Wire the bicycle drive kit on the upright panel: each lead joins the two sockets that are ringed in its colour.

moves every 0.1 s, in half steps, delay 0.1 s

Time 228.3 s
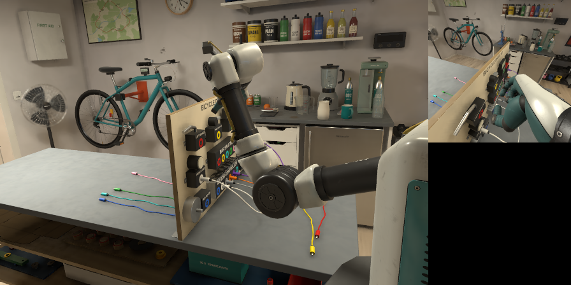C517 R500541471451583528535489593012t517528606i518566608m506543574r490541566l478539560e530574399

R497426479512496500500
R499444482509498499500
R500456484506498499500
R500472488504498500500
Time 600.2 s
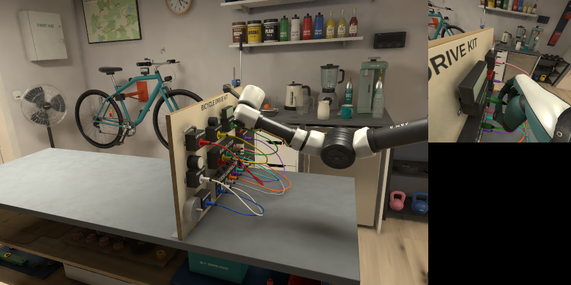C517 R522576538465586538554486583001t517534607i519555609m506545563r490543556l478542551e589574463

R494496501
R496496500
R498494501i501492495
R497492499t502506497i501491495
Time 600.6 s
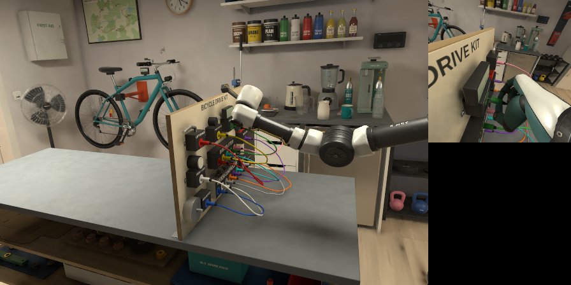C517 R521576539465586538554485583001t517534606i519555609m506545563r490543556l478542551e587572462

R497492502t502508496i502490494
R497492502i502489494
Rt503510495i502488493
R497494499t504511494i500486491
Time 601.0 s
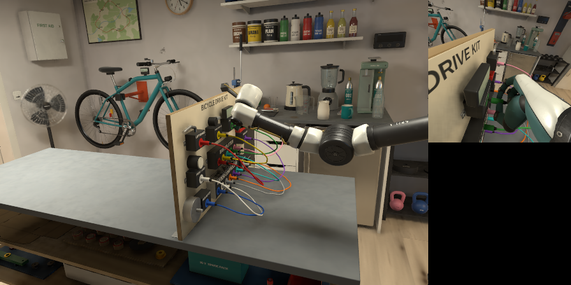C517 R521575539465586538554486583001t515534606i522555610m506545563r490543556l478542551e587571461

hold
hold
hold
R504498495
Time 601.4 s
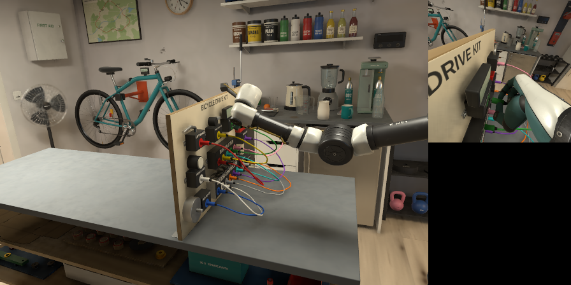C517 R520575539465586538554486583001t516534606i518555609m506545563r490543556l478542551e586571461

R509498492
R515496491
R518492491t502507496i502490494
R514490492t501505498i502493496
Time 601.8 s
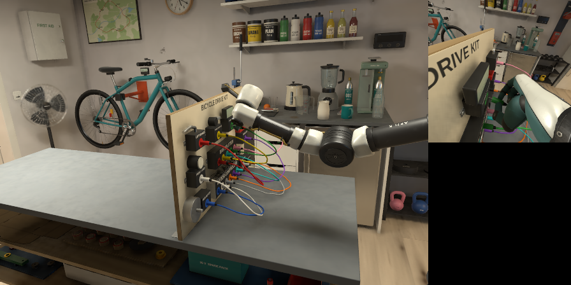C517 R522575538465586538554485583001t518534607i519555609m506545562r490543556l478542551e588573462

R509492495
hold
Rt500505497
hold
